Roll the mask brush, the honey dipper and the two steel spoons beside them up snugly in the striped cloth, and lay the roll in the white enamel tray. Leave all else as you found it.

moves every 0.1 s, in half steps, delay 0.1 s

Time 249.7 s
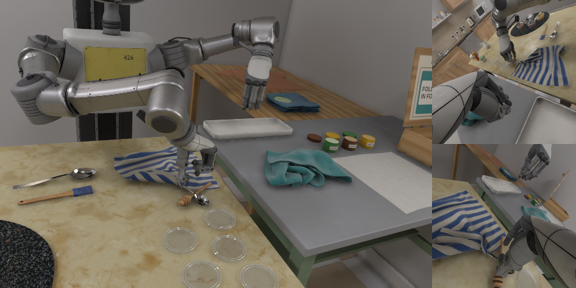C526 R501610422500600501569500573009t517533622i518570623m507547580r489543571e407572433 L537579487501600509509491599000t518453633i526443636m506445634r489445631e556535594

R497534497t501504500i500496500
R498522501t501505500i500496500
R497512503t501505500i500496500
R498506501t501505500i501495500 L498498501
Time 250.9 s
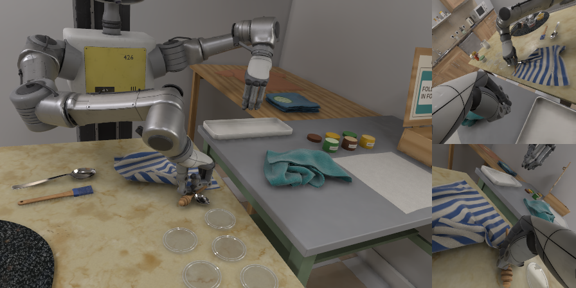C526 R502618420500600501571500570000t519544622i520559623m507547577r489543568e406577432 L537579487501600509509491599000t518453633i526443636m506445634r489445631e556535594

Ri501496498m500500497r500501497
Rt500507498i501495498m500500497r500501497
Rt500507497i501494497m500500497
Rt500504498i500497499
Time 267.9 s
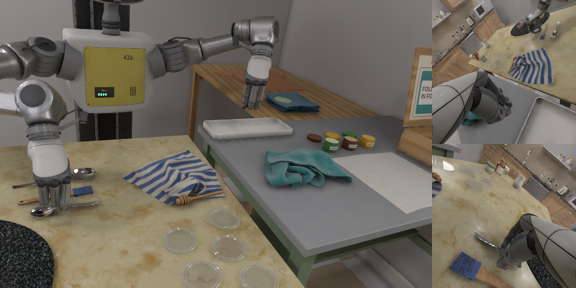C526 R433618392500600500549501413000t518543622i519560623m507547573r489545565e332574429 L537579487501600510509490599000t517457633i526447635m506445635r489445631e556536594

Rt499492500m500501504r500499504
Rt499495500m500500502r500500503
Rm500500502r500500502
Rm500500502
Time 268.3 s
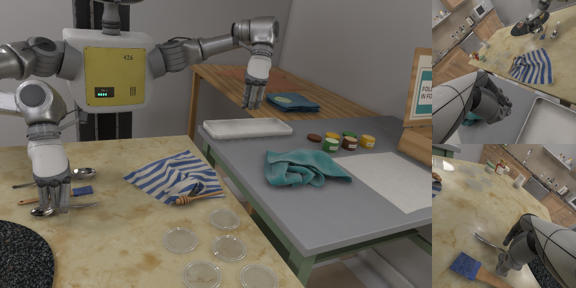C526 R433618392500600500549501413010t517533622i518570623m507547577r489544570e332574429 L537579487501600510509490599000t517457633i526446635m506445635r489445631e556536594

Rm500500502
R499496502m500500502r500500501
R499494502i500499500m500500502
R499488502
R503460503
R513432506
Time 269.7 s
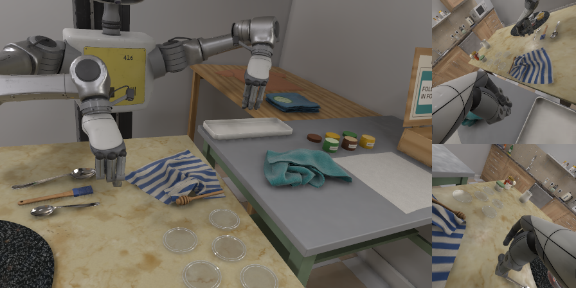C526 R461604402499600501552501415010t517532622i518570623m507547580r489544572e359569423 L537579487501600510509490599000t517457633i526446635m506445635r489445631e556536594

R603496539499496498500
R603496539500496500500
R603496539500496500500e607494517
R603496539499496498500e602492522
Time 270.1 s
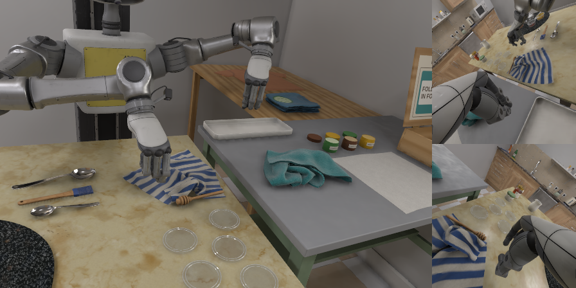C526 R480603409499600501554501416010t517532622i518570623m507547580r489544572e381570424 L537579487501600510509490599000t517457633i526446635m506445635r489445631e556536594

R601496538499494498500e598494527
R596500537e594498534
R580506532499498498500
R561514527499498498500
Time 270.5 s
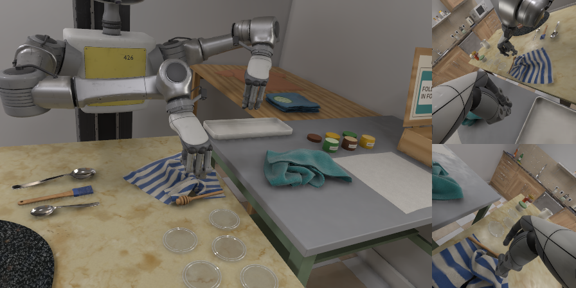C526 R505603418499600501557502418010t517532622i518570623m507547580r489544572e402568430 L537579488501600510509490599000t517456633i526446635m506445635r489445631e556536594

R546522523
R534524520
R520516512
hold
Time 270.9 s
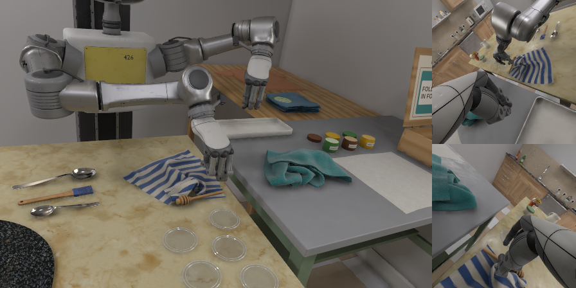C526 R515607422499600501558501419010t517532622i518570623m507547580r489544572e412570435 L537579488501600510509490599000t517456633i526446635m506445635r489445631e556535594

R498498501
hold
hold
hold
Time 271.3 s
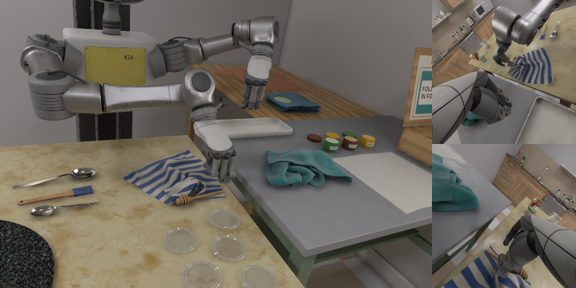C526 R517608423500600500558501418010t517532622i518570623m507547580r489544572e413570436 L537579488501600510509490599000t517456633i526446635m506445635r489445631e556535594

hold
hold
R496498501
hold
R496498499
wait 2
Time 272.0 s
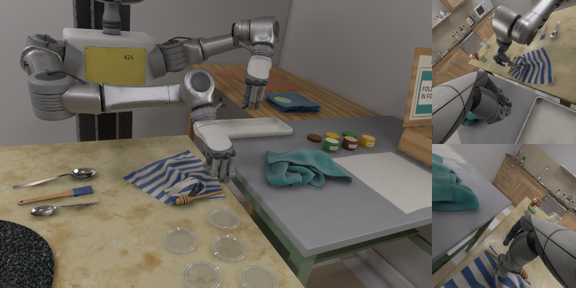C526 R517608423500600500558500418010t517532622i518570623m507547580r489544572e413570436 L537579488501600510509490599000t517456633i526446635m506445635r489445631e556535594

R496524499t500501500i500499500
R493550494500498500500t501505500i501496500
R495554496
R497536497t501505500i501495500e500516500
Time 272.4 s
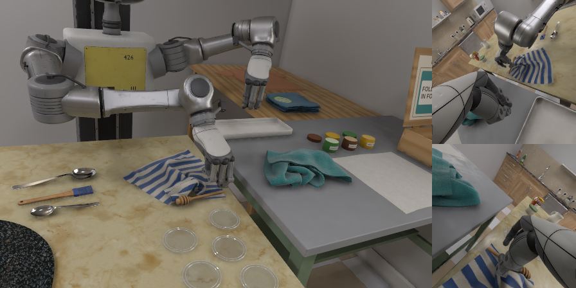C526 R516612423499600500558501419010t517532622i518570623m507547580r489544572e412574435 L537579488501600510509490599000t517456633i526446635m506445635r489445631e556535594

R498522501t501505500i500496500e498510501
R496512501i500496500
Rt501505500i500495500
R498502501t500504500i500495500
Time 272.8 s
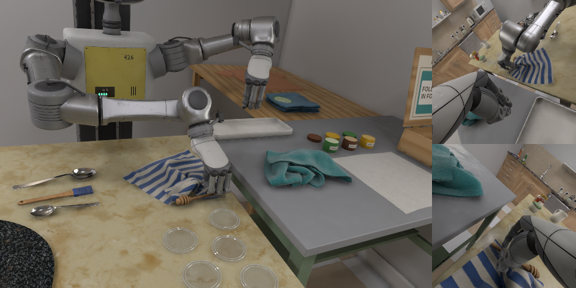C526 R516619422499600500559501419000t518540622i519564624m507547580r489544572e411576435 L537579488501600510509490599000t517456633i526446635m506445635r489445631e556535594

Rt501504500i501495500
Ri500497499
Rt501508497i502492496m500500498r500500498
Rt501514494i502487493m500500496r500500497
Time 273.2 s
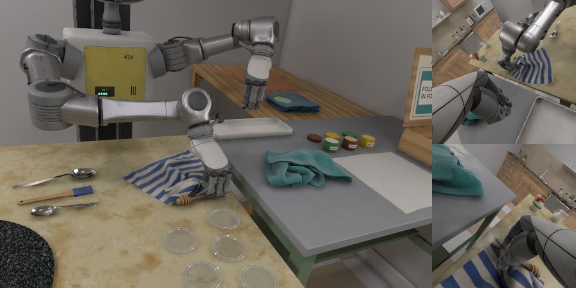C526 R516620422499600500559501419000t518542623i519561624m507547580r489544572e411577435 L537579488501600510509490599000t517456633i526446635m506445635r489445631e556535594

Rt502515493i503486492r500500497
Rt502515493m500500497r500500497
Rt502515494m500500497r500500497
R498496499t502514494i498487493m500500497r500500497
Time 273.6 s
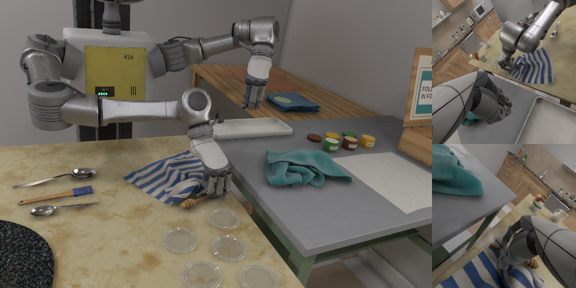C526 R516620422499600500559501419000t518543623i524559624m507547576r489544568e411577435 L537579488501600510509490599000t517456633i526446635m506445635r489445631e556535594

R499490498t501514493m500500497r500500497
R498482493t501515493m500500497r500501497
R495472488t502515493m500500497r500501497
R490466485t502515493m500500497r500501497
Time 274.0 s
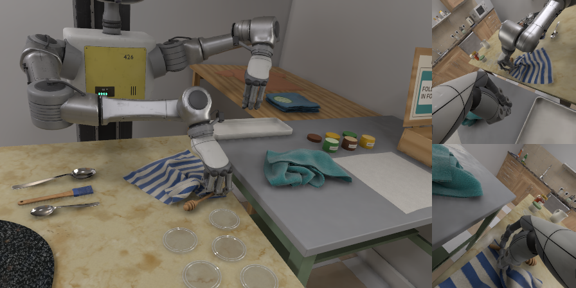C526 R516618422499600500559501419000t518543623i525559624m507547572r489544564e412576435 L537579487501600510509490599000t517456633i526446635m506445635r489445631e556535594

R486462482t502515493m500501497 Li500498500
R483460479t502515493r500501498
R481462478t502515493
R477468479t502515493m500501499r500501499 Li501497500
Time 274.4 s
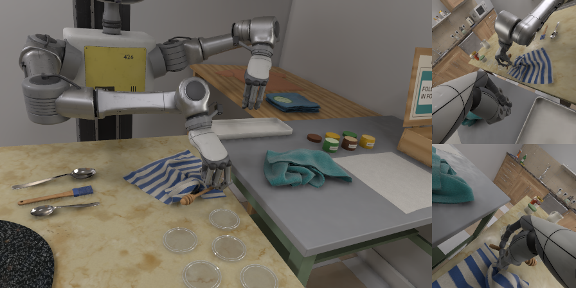C526 R514611418499600500559501419000t518543623i525559624m507548568r489545561e410572434 L537579488501600510509490599000t517457633i525447635m506445635r489445631e556535594

R474474480t502515493 Li501497500
R472478482t502515493 Li501497500
R480486488t502515493 Li501497500
Rt502515493 Li501497500
